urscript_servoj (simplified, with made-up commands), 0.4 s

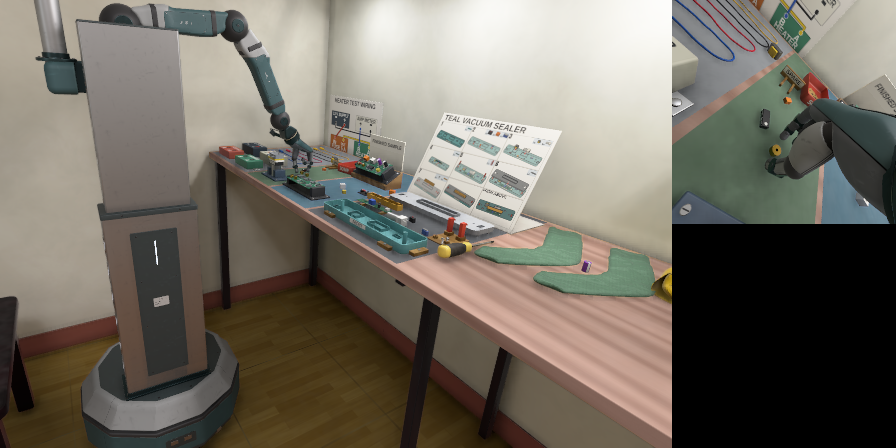R joints 89 78 78 -13 0, 88 -630 21, 0 0 -100, 2 -100 0, 22, tips 15 21 124, 15 73 125, 7 44 74. Torso joints 936. Base. Camera -1398 152 428, 78 -51 -36, -53 -85 6
servoj([1.5503, 1.3692, 1.3589, -0.2327, -0.0011])
rq_move(196)
set_thumb([0.015, 0.021, 0.124])
set_index([0.015, 0.073, 0.125])
set_middle([0.007, 0.044, 0.074])
set_torso([0.936])
set_base([0.000, 0.000, 0.0000])

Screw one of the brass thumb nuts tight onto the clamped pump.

servoj([1.5502, 1.3833, 1.3483, -0.2375, -0.0008])
rq_move(222)
set_thumb([0.015, 0.026, 0.124])
set_index([0.015, 0.063, 0.126])
set_base([0.000, 0.000, 0.0001])
